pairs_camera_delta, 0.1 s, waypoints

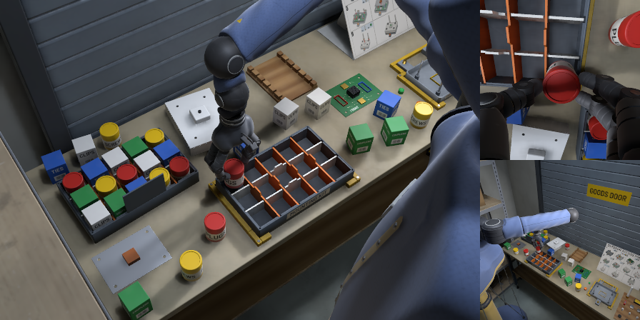R -16 12 1442, 1 61 79, -81 47 -35, 47, tips 0 -35 176, 15 35 178, -15 34 178. Base. Camera 1268, 0 -61 -79

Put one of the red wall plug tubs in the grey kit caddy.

position x=+0 y=+19 z=+24 rotation rx=-0.7 ry=-1.1 rz=+0.8 grip=-14 thumb thumb_x=+0 thumb_y=+9 thumb_z=-2 index index_x=+0 index_y=-8 index_z=-1 middle middle_x=+0 middle_y=-7 middle_z=-1 | base forward=+0 left=+0 turn_left=+0.0
